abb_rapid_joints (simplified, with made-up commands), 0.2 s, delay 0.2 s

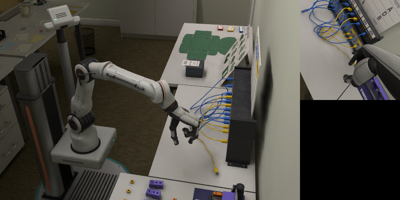R joints 23 13 80 0 75 -79, 647 -168 133, -3 -17 -98, 88 45 -11, 27, tips 21 33 176, 22 100 178, 9 62 106, -14 57 94, -30 55 85. Torso joints 237. Base. Camera 818 -1356 1144, -22 81 -55, 97 24 -3
MoveAbsJ [22.6,12.5,79.6,0.1,74.5,-79.1], v10, fine, tool0;
g_MoveTo 26.7;
Set_thumb [21.1,33.1,176.3];
Set_index [21.5,100.1,178.2];
Set_middle [8.6,62.2,105.9];
Set_ring [-13.8,57.0,94.0];
Set_little [-30.3,55.4,84.7];
Set_torso [236.7];
Set_base [0.0,0.0,0.0];

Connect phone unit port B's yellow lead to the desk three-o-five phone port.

MoveAbsJ [25.4,27.2,66.3,7.3,72.5,-74.0], v300, fine, tool0;
g_MoveTo 26.5;
Set_thumb [21.2,33.0,176.3];
Set_index [21.2,100.4,178.1];
Set_middle [8.4,62.2,105.8];
Set_ring [-13.9,57.8,93.4];
Set_little [-29.6,55.6,84.3];
Set_base [0.1,0.0,0.0];
